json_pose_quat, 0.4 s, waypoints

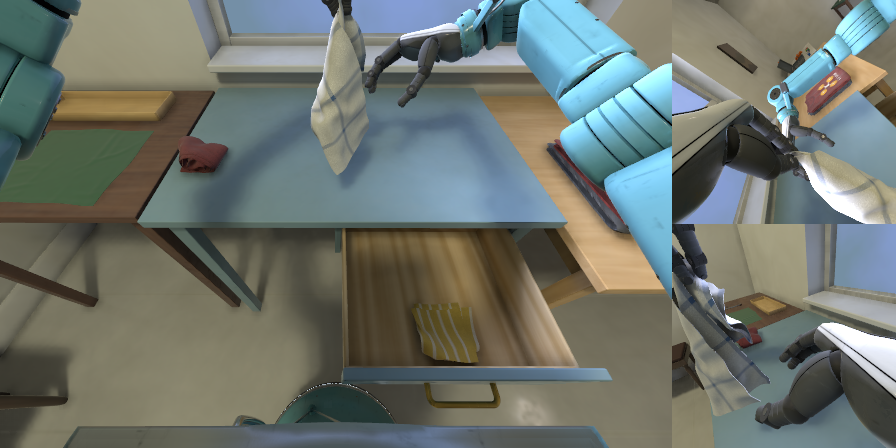R 667 -97 995, -49 59 -65, 77 64 0, 66, tips 15 6 124, 21 87 126, 4 87 125. L 623 -7 1127, 20 -27 -94, -20 93 -31, 0, tips 14 -39 124, 22 -51 126, 4 -45 123. Base. Head 0 54. Camera 204 0 1210, 58 0 -81, 0 -100 0
{"right": {"position": [0.667, -0.097, 0.995], "rotation": [0.380, -0.386, -0.821, -0.178], "gripper": 0.066, "thumb": [0.015, 0.006, 0.124], "index": [0.021, 0.087, 0.126], "middle": [0.004, 0.087, 0.125]}, "left": {"position": [0.623, -0.007, 1.127], "rotation": [0.086, -0.113, 0.979, -0.149], "gripper": 0.000, "thumb": [0.014, -0.039, 0.124], "index": [0.022, -0.051, 0.126], "middle": [0.004, -0.045, 0.123]}, "base": [0.000, 0.000, 0.000], "head": [-0.001, 0.949]}

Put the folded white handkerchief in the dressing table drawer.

{"right": {"position": [0.669, -0.090, 0.997], "rotation": [0.382, -0.378, -0.825, -0.177]}, "left": {"position": [0.622, -0.007, 1.127], "rotation": [0.080, -0.081, 0.982, -0.152], "thumb": [0.019, -0.071, 0.109], "index": [0.018, -0.027, 0.114], "middle": [0.005, -0.039, 0.119]}, "head": [0.001, 0.948]}
